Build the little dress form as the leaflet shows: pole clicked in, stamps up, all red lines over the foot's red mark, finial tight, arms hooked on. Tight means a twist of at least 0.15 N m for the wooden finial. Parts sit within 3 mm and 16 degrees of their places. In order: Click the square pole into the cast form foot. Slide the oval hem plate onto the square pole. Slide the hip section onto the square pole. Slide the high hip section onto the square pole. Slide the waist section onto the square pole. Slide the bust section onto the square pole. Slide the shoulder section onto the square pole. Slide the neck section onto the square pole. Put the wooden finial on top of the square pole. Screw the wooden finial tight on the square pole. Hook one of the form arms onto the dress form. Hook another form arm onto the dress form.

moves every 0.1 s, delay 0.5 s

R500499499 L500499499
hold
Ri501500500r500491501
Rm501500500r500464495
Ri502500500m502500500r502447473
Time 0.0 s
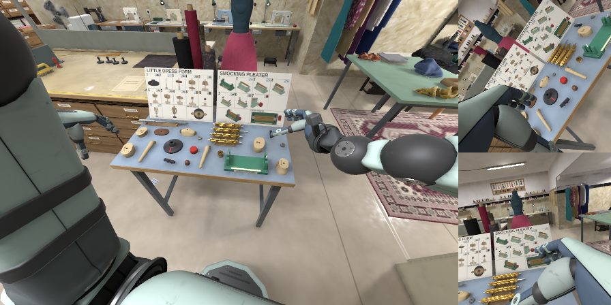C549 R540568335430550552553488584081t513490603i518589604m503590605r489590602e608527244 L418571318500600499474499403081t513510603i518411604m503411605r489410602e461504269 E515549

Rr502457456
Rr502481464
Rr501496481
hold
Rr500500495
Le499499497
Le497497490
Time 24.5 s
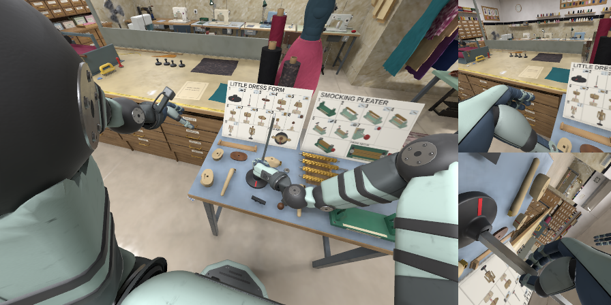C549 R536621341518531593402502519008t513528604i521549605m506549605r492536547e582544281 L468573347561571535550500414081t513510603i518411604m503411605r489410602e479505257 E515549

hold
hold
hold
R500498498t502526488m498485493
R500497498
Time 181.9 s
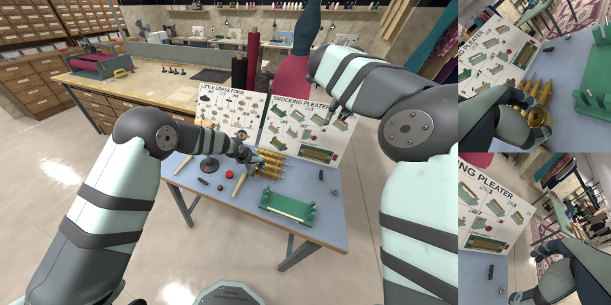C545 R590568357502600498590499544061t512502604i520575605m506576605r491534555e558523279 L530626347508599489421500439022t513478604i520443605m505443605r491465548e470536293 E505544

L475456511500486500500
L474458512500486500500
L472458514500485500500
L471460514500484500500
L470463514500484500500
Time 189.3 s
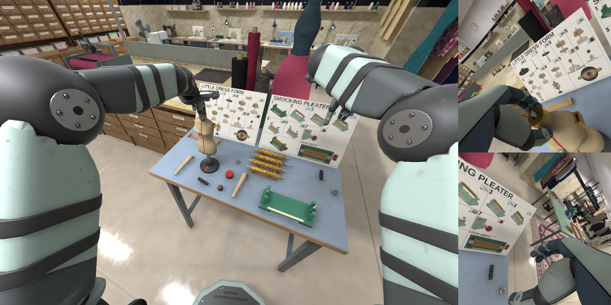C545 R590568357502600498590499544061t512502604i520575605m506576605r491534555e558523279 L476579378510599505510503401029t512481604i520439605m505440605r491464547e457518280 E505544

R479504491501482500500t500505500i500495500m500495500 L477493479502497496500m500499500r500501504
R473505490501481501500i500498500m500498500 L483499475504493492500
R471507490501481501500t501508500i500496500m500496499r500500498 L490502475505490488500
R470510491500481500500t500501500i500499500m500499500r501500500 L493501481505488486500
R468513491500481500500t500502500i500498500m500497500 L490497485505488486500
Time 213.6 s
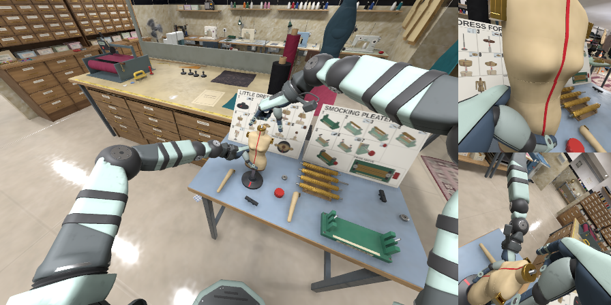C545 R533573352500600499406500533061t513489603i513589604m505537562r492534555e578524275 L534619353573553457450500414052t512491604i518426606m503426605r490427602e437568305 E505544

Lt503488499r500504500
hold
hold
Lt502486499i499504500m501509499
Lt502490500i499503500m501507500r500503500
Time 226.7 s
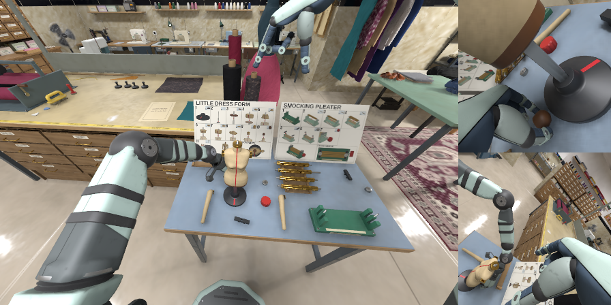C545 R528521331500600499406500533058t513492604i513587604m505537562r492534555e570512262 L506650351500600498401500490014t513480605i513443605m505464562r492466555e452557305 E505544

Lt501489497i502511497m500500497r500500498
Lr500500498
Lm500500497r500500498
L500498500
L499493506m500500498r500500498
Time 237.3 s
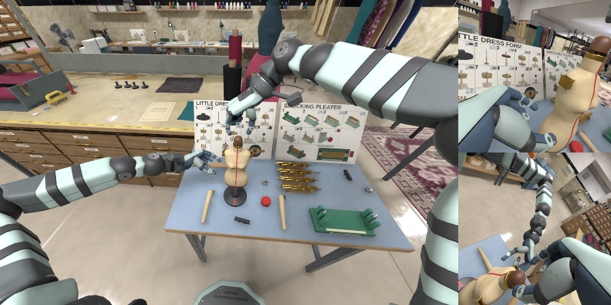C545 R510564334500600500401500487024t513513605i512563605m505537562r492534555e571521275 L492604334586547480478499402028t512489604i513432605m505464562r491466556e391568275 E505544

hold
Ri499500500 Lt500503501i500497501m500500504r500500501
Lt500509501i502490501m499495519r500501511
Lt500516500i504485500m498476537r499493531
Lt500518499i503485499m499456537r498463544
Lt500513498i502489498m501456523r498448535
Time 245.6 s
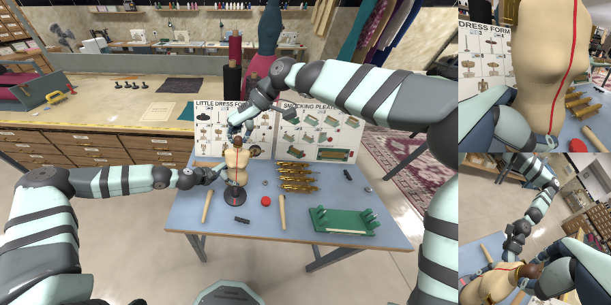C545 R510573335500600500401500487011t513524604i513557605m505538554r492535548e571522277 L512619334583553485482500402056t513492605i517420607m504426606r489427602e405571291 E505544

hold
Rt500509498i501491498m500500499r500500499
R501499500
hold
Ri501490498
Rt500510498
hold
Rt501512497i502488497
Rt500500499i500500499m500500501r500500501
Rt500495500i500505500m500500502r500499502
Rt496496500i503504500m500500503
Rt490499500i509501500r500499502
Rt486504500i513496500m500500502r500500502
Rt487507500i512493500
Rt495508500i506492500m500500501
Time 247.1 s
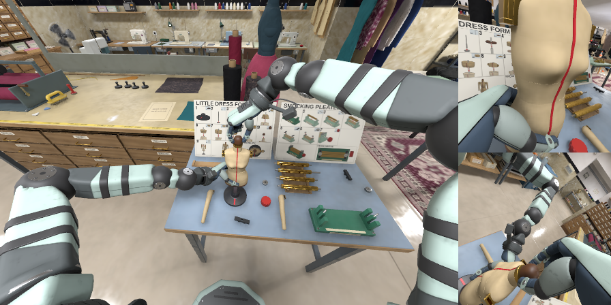C545 R510573335500600500401500487012t513523604i513558605m505538553r492536547e571523277 L512619334583553485482500402056t513492605i517420607m504426606r489427602e405571291 E505544

Rt504511499i498490498m500500501r500500501
Rt510514498i493487496
Rt512509499i493490497m500500501
hold
Rt511508499i494491497r500500501
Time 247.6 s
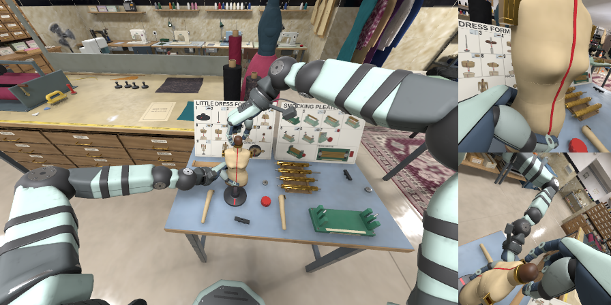C545 R510573335500600500401500487012t499523605i526557605m505537556r492535550e571523277 L512619334583553485482500402056t513492605i517420607m504426606r489427602e405571291 E505544

Rt511509498
Rt511510497i494490496
Rt512511496i494490496m500500501
Rt512512495i494489495
Ri495488495
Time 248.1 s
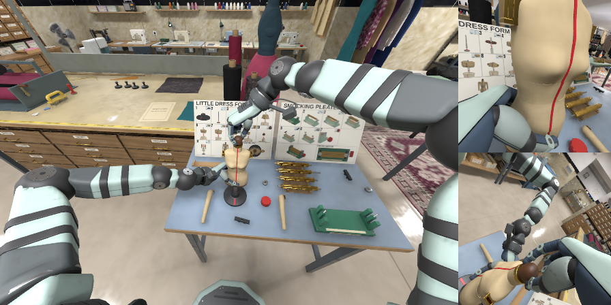C545 R510573335500600500401500487003t502529605i524552605m505537557r492535551e571523277 L512619334583553485482500402056t513492605i517420607m504426606r489427602e405571291 E505544

Rt509514495i497487496
Rt503500500i497501500
Rt502497500i499503500
Rt501495500i499505500
Rt499496500i501504500
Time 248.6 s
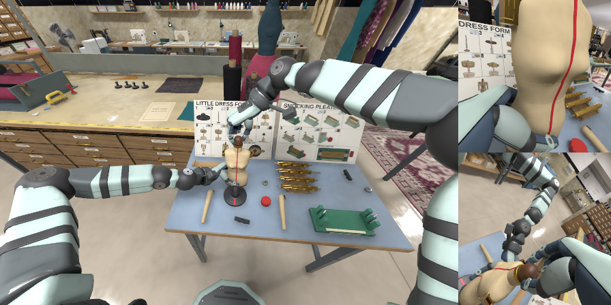C545 R510573335500600500401500487010t509524605i516556605m505537558r492535552e571523277 L512619334583553485482500402056t513492605i517420607m504426606r489427602e405571291 E505544

Rt493498500i507502500
Rt487503500i513497500
Rt485507500i514493500
Rt490508500i509492500
Rt499510499i501491499
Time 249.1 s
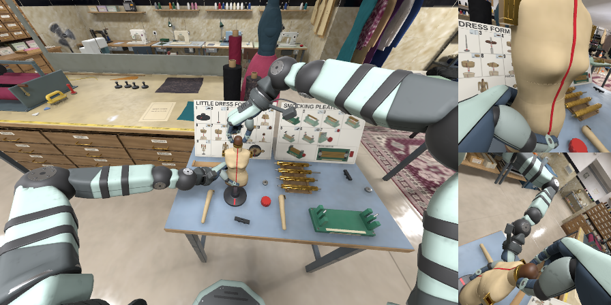C545 R510573335500600500401500487015t514521605i512559605m505537558r492535552e571523277 L512619334583553485482500402056t513492605i517420607m504426606r489426602e405571291 E505544

Rt508513498i495488497
Rt511514498i492486496
Rt512508499i494490497
Ri494491497
Rt512509498i494491496
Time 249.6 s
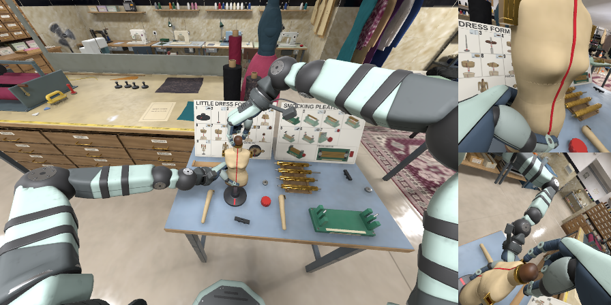C545 R510573335500600500401500487008t498525605i528554605m505537558r492535552e571523277 L512619334583553485482500402056t513492605i517420607m504426606r489427602e405571291 E505544

R501500499t511510497i494491496
Rt511511496i494490495
Rt511513496i494489496
Rt510513495i494488496
Rt509514495
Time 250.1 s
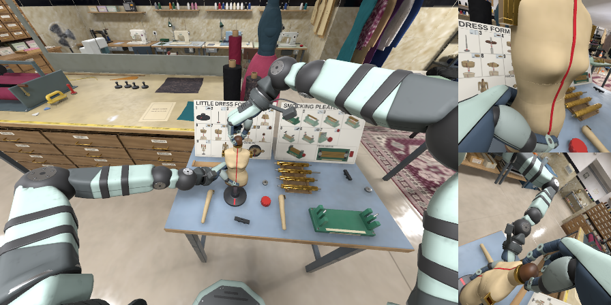C545 R510573335500600500401500487004t503528605i524551605m505537558r492535552e571523277 L512619334583553485482500402056t513492605i517420607m504426606r489426602e405571291 E505544

hold
Rt500498500i498502500
Rt499495500i499505500
Rt498495500i499505500
Rt494497500i504503500
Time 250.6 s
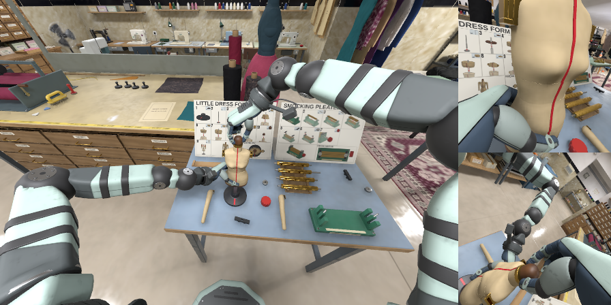C545 R510573335500600500401500487010t511524605i516555605m505537558r492535552e571523277 L512619334583553485482500402056t513492605i517420607m504426606r489426602e405571291 E505544

Rt488501500i510499500 Lm499507499r501501500
Rt484505500i514495500
Rt486507500i512493500
Rt496509499i505492499
Rt506512499i497489498
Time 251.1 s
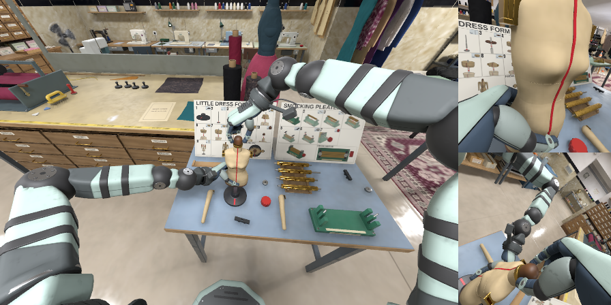C545 R510573335500600500401500487015t515521605i512560605m505537558r492535552e571523277 L512619334583553485482500402056t513492605i517420607m504426606r489426602e405571291 E505544

Rt511514498i493486496
Rt512508499i494490497
Ri494491497
Rt512508499
Rt511509498i493491496
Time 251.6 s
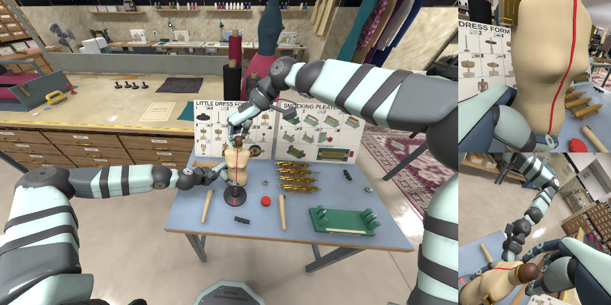C545 R510573335500600500401500487008t497526605i528554605m505537558r492535552e571523277 L512619334583553485482500402056t513492605i517420607m503426605r490426602e405571291 E505544

Rt512510497
Rt512511496i494490496
Ri495488496
Rt510514495i495487496
Rt509514495i497487496
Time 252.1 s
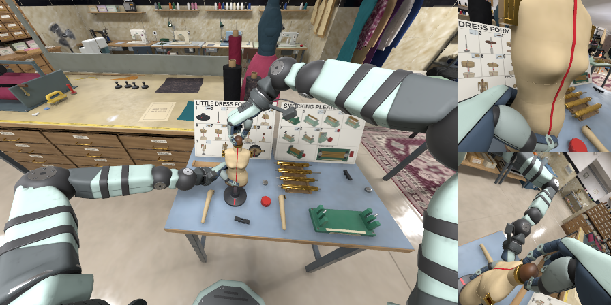C545 R510573335500600500401500487004t503528605i524552605m505537558r492535552e571523277 L512619334583553485482500402056t513492605i517420607m503426605r490426602e405571291 E505544

Rt504499500i497501500
Rt502497500i499504500
Rt501495500i500505500
Rt497496500i502503500
Rt491499500i508501500
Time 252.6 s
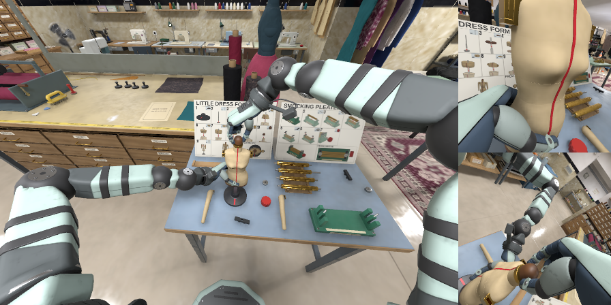C545 R510573335500600500401500487010t510524605i515556606m505537558r492535552e571523277 L512619334583553485482500402056t513492605i517420607m503426605r490426602e405571291 E505544

Rt486503500i513496500
Rt486507499i514493499
Rt492508499i508492499
Rt501511499i499490498
Rt508513499i493487497 Li501501500m501507500r499501500
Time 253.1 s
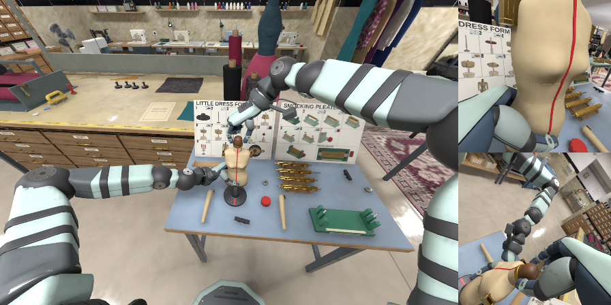C545 R510573335500600500401500487017t514520605i513561606m505537558r492535552e571523277 L512619334583553485482500402056t513492605i517420607m503426605r490426602e405571291 E505544

Rt510513498i492487496
Rt512508499i495491497 Li500502500
Ri495492497
Rt512509498i494492496
Rt511510497
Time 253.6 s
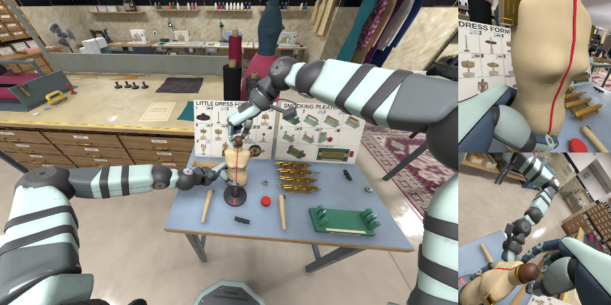C545 R510573335500600500401500487005t499528604i527552605m505537558r492535552e571523277 L512619334583553485482500402056t513492605i517420607m503426605r490426602e405571291 E505544

Rt511511496i494490496
Rt511512495i494489496
Rt510513495
Rt509515495i497488496
Ri499488497
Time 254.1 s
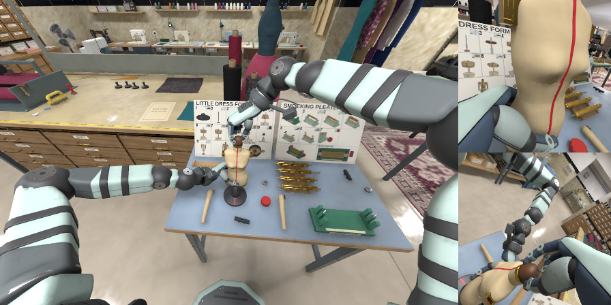C545 R510573335500600500401500487006t504526605i522553605m505537558r492535552e571523277 L512619334583553485482500402055t513492605i518422607m504426606r489426602e405571291 E505544

Rt501498500i498504501
Rt499495500i498506500
Rt497494500i499506500
Rt492497500i505503500
R501500499t487501500i512498500 Lt499487498
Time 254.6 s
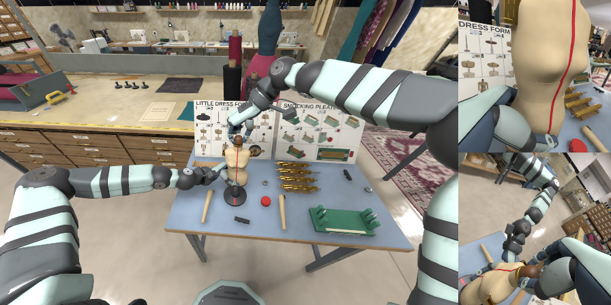C545 R510573335500600500401500487009t514524604i514555605m505537558r492535552e571523277 L512619334583553485482500402055t513491605i518422607m504426606r489426602e405571291 E505544

Rt485506500i515494500
Rt489508500i510492500
Rt497510500i502491499
Rt506513499i495488497
Rt511514498i493486496
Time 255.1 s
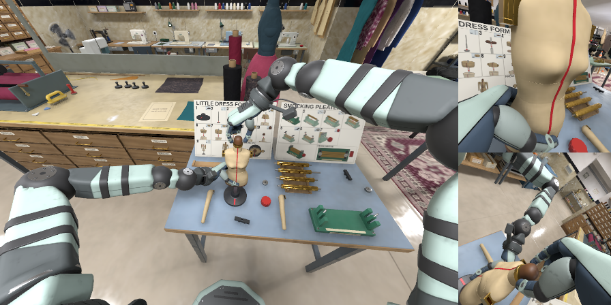C545 R510573335500600500401500487017t512520604i513561606m505537558r492535552e571523277 L512619334583553485482500402055t513491605i518422607m504426606r489426602e405571291 E505544

Rt512508499i494491497
Rt512508499
Rt512508498i494491496
Rt512509497i494491496
Ri494490496
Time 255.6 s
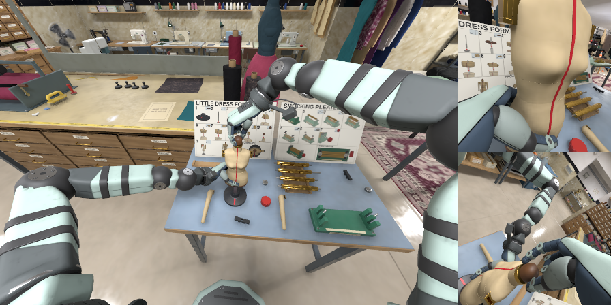C545 R510573335500600500401500487002t499529605i526551605m505537558r492535552e571523277 L512619334583553485482500402055t513492604i518422607m504426606r489426602e405571291 E505544

Rt512512496i494489496
Ri495488496
Rt510514495i496488496 Lm499507499
hold
Rt503499500i498501500
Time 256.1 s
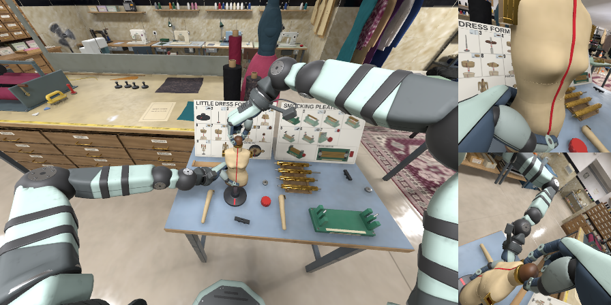C545 R510573335500600500401500487006t504527605i522553605m505537558r492535552e571523277 L512619334583553485482500402055t513492604i518422607m504426606r489426602e405571291 E505544

Rt502496500i499504500
Rt501495500i499505500
Rt497496500i503503500
Rt490500500i509500500
Rt485504500i514495500
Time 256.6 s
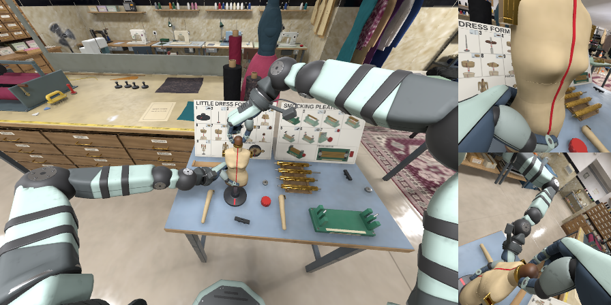C545 R510573335500600500401500487010t513524605i513556605m505537558r492535552e571523277 L512619334583553485482500402055t513492604i518422607m503426606r489426602e405571291 E505544

Rt486507499i513493499
Rt493509499i506492499
Rt503511499i498490498
Rt510514499i493487497
Rt513509500
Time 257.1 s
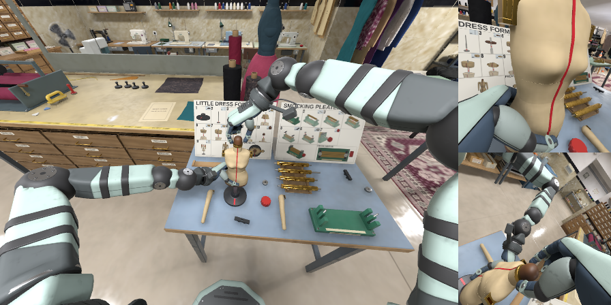C545 R510573335500600500401500487017t508520605i518561606m505537558r492535552e571523277 L512619334583553485482500402055t512492604i518422607m503426606r489426602e405571291 E505544

Ri495491497
Rt511509499i494491497
Rt511509497i494491496
Rt511510496i493491496
Rt512512496i494490496
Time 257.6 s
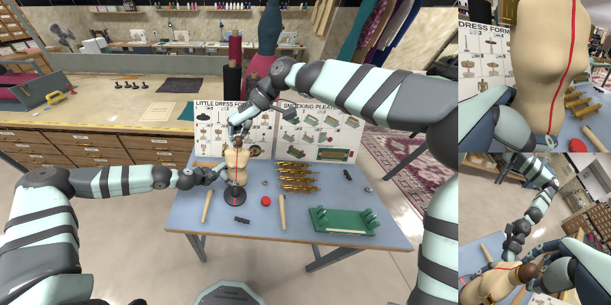C545 R510573335500600500401500487002t500529604i525550605m505537558r492535552e571523277 L512619334583553485482500402055t512492604i518422607m503426606r489426602e405571291 E505544

Rt510513495i494490496
Rt510514495
Ri497488496
Rt502499500i497502500 L500500499
Rt500497500i498504500
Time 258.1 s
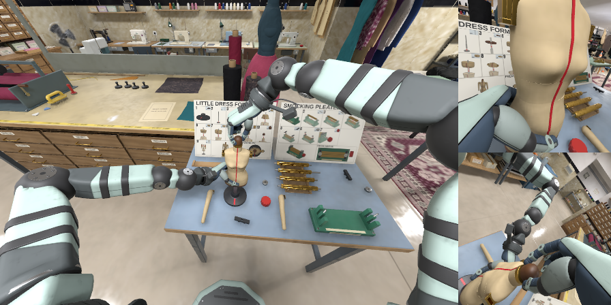C545 R510573335500600500401500487007t505526605i521553605m505537558r492535552e571523277 L512619334583553485482500402055t512491604i518422607m503426606r489426602e405571291 E505544

Rt500494500i499505500
Rt498495500i501504500 Lt498488499m501508499
Rt492498500i506501500
Rt486503500i512497500
Rt485507500i514493500
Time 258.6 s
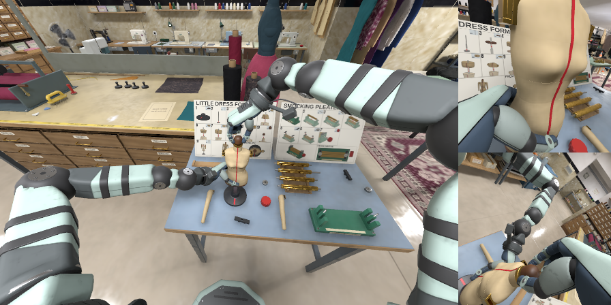C545 R510573335500600500401500487010t515525605i513556605m505537558r492535552e571523277 L512619334583553485482500402055t513491604i518422607m503425606r489426602e405571291 E505544

Rt490508500i509492500
Rt499510499i501491499
Rt508513499i495488497
Rt511514498i493487496
Rt512508499i494491497
